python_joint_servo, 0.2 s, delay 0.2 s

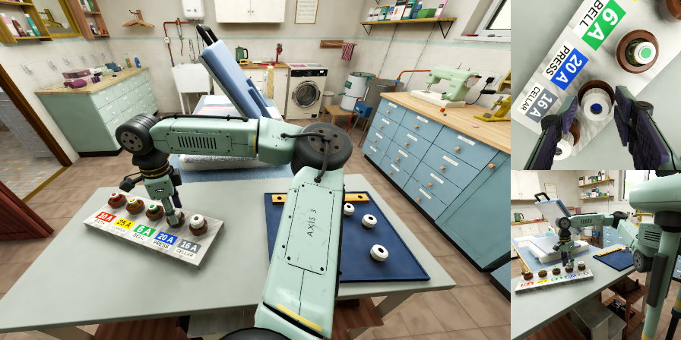R joints 27 111 -81 111 113 -90 155, 600 234 86, 0 0 -100, 94 35 0, 46. Torso joints 580. Base. Camera 243 -1 504, 80 -1 -60, -1 -100 0
arm.servo_j([0.477, 1.943, -1.413, 1.934, 1.975, -1.577, 2.706])
arm.gripper.move(0.046)
torso.move(0.580)
base.move(0.000, 0.000, 0.000)

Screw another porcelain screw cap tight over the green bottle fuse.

arm.servo_j([0.483, 2.012, -1.327, 1.859, 2.065, -1.657, 2.667])
